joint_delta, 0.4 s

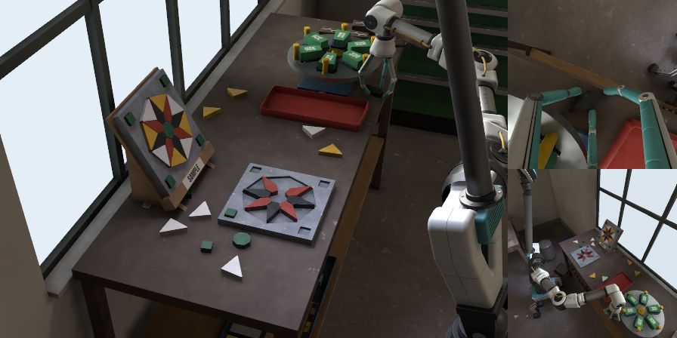R joints 135 72 -110 65 95 -97 -103, 592 -712 816, -1 0 -100, -8 100 0, 51, tips 0 -32 199, 28 16 199, -28 16 199. Torso joints 127. Base. Camera -59 1149 1974, 42 -67 -61, -85 -52 -1

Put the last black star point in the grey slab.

R499501500501500501500491t500505500i496498500m504498500 B500500500
